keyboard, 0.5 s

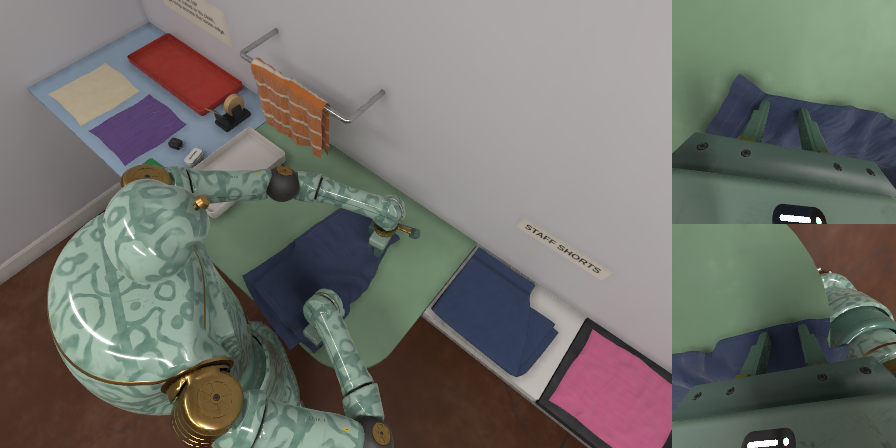R -35 1111 303, 0 100 0, -65 0 -76, 40. L 135 1109 569, 0 100 0, -51 0 -86, 40. Base. Camera 1129, 0 86 51, 100 1 0

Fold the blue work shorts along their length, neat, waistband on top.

R> d1 f2 L> f3
